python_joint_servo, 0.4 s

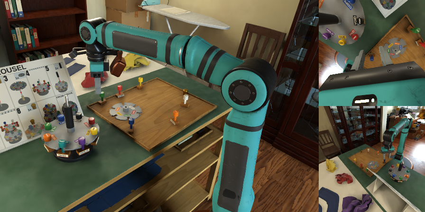R joints -17 1 92 0 87 135, 639 174 1029, 0 0 -100, 88 -48 0, 42. Camera -179 600 1523, 62 -58 -53, -65 -76 7
arm.servo_j([-0.290, 0.010, 1.605, 0.004, 1.526, 2.361])
arm.gripper.move(0.042)

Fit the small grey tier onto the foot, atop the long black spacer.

arm.servo_j([-0.167, 0.018, 1.664, -0.003, 1.454, 2.860])
